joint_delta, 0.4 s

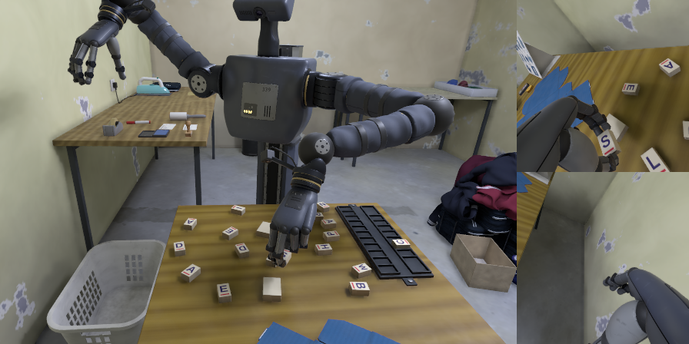R joints -7 132 30 112 112 -61 43, 478 -274 367, 0 0 -100, 100 0 0, 96, tips 15 -12 123, 21 106 124, 4 106 125, -13 107 122, -28 104 102. L joints 88 57 -99 106 55 -55 56, 586 250 65, 1 0 -100, -100 10 -1, 31, tips 15 -21 125, 23 -68 125, 7 -67 126, -10 -41 59, -22 -41 52. Torso joints 645. Base. Camera 1116 400 465, -86 -34 -38, -38 93 3

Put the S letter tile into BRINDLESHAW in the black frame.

R499499497506495504505500 L505682476630609602232485t501491498i500503499m500505498r500499499l500500500 T504 B500500500
